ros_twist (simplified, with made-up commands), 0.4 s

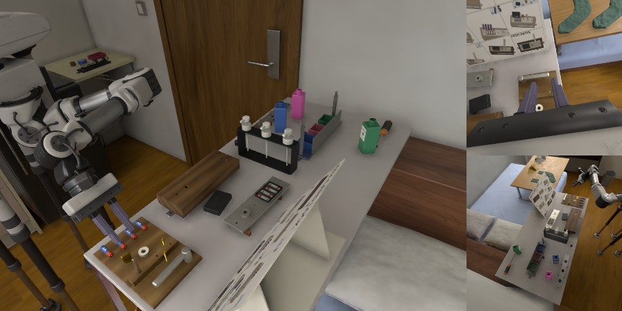R 716 -209 169, 62 -14 -77, -22 -98 0, 28. Base. Camera 1139 -515 679, -34 73 -59, 93 37 -7

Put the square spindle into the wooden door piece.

twist: {linear: {x: 0.001, y: -0.001, z: -0.112}, angular: {x: 0.00, y: 0.00, z: 0.00}}
gripper: {position: 0.028}
cmd_vel: {linear: {x: 0.000, y: 0.000}, angular: {z: 0.000}}
